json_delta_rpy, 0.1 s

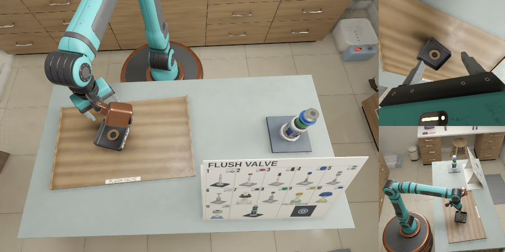R 417 -416 1029, 0 0 -100, -2 100 0, 90. Base. Camera 868 -363 1688, -31 20 -93, 60 80 -3

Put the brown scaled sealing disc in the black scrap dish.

{}
